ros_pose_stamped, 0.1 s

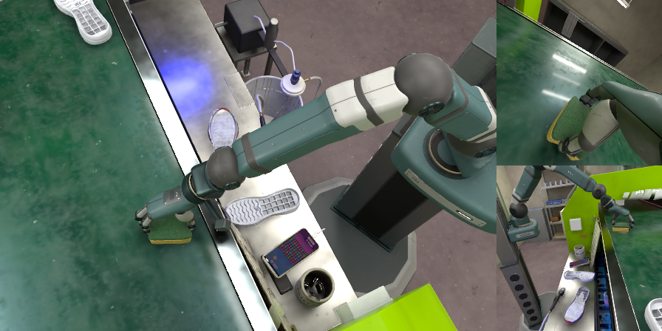R 600 -389 326, 11 9 -99, 66 -75 1, 69, tips 16 3 124, 21 86 126, 5 87 125. Camera 811 -144 1356, -38 -18 -91, -61 79 10
pose: {position: {x: 0.6003, y: -0.3893, z: 0.3255}, orientation: {x: -0.933, y: -0.351, z: -0.069, w: 0.023}}
gripper: {position: 0.0687}
thumb: {thumb_x: 0.0156, thumb_y: 0.0026, thumb_z: 0.1238}
index: {index_x: 0.0213, index_y: 0.0855, index_z: 0.1255}
middle: {middle_x: 0.0048, middle_y: 0.0871, middle_z: 0.1252}

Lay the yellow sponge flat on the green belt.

pose: {position: {x: 0.5729, y: -0.4436, z: 0.3245}, orientation: {x: -0.948, y: -0.310, z: -0.073, w: 0.024}}
gripper: {position: 0.0533}
thumb: {thumb_x: 0.0150, thumb_y: 0.0097, thumb_z: 0.1243}
index: {index_x: 0.0212, index_y: 0.0817, index_z: 0.1256}
middle: {middle_x: 0.0046, middle_y: 0.0845, middle_z: 0.1250}
